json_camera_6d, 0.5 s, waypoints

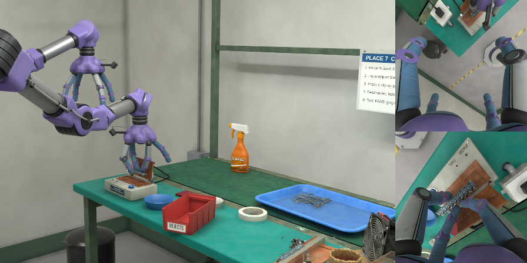R -227 146 1994, -1 98 18, 75 -11 65, 162, tips 0 -41 178, 12 -1 179, 0 140 161, -13 -2 180. L -441 -126 2038, -1 98 19, 66 15 -73, 195, tips 0 110 179, 110 0 179, 0 -110 179, -110 0 179. Camera 616, 1 -98 -19
{"right": {"position": [-0.227, 0.146, 1.994], "rotation": [-0.659, -0.142, 0.738, 0.752, -0.110, 0.650], "gripper": 0.162, "thumb": [0.000, -0.041, 0.178], "index": [0.012, -0.001, 0.179], "middle": [0.000, 0.140, 0.161], "ring": [-0.013, -0.002, 0.180]}, "left": {"position": [-0.441, -0.126, 2.038], "rotation": [0.748, -0.116, 0.654, 0.664, 0.146, -0.734], "gripper": 0.195, "thumb": [0.000, 0.110, 0.179], "index": [0.110, 0.000, 0.179], "middle": [0.000, -0.110, 0.179], "ring": [-0.110, 0.000, 0.179]}}

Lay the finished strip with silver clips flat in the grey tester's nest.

{"right": {"position": [-0.239, 0.157, 2.014], "rotation": [-0.659, -0.147, 0.737, 0.752, -0.118, 0.649], "gripper": 0.146, "thumb": [0.000, -0.037, 0.177], "index": [0.012, -0.004, 0.179], "middle": [0.000, 0.141, 0.161], "ring": [-0.013, -0.004, 0.180]}, "left": {"position": [-0.441, -0.126, 2.038], "rotation": [0.748, -0.117, 0.654, 0.664, 0.145, -0.734], "gripper": 0.195, "thumb": [0.000, 0.110, 0.179], "index": [0.110, 0.000, 0.179], "middle": [0.000, -0.110, 0.179], "ring": [-0.110, 0.000, 0.179]}}
